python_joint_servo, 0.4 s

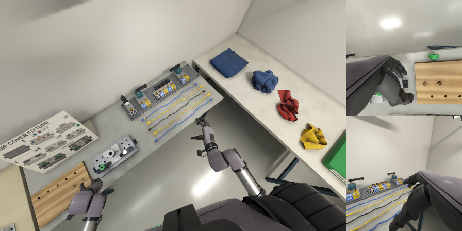R joints -40 17 136 163 34 -108, 341 -196 1090, 57 32 -75, 75 -57 33, 96, tips 15 -12 123, 26 105 124, 5 106 125, -16 106 122, -40 102 103. L joints -42 36 113 5 -57 -102, 237 513 963, 56 66 -51, 26 44 86, 50, tips 15 -14 124, 23 -79 125, 5 -80 125, -11 -40 66, -27 -37 59. Torso joints 678. Base. Camera 213 -17 1765, 35 -11 -93, -30 -95 0
right.servo_j([-0.701, 0.293, 2.381, 2.838, 0.586, -1.890])
right.gripper.move(0.096)
right.move_thumb(0.015, -0.012, 0.123)
right.move_index(0.026, 0.105, 0.124)
right.move_middle(0.005, 0.106, 0.125)
right.move_ring(-0.016, 0.106, 0.122)
right.move_little(-0.040, 0.102, 0.103)
left.servo_j([-0.737, 0.621, 1.978, 0.090, -0.995, -1.779])
left.gripper.move(0.050)
left.move_thumb(0.015, -0.014, 0.124)
left.move_index(0.023, -0.079, 0.125)
left.move_middle(0.005, -0.080, 0.125)
left.move_ring(-0.011, -0.040, 0.066)
left.move_little(-0.027, -0.037, 0.059)
torso.move(0.678)
base.move(0.000, 0.000, 0.000)

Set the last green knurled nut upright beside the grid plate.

left.servo_j([-0.753, 0.554, 1.906, -0.096, -0.968, -2.008])
left.gripper.move(0.051)
left.move_index(0.023, -0.080, 0.125)
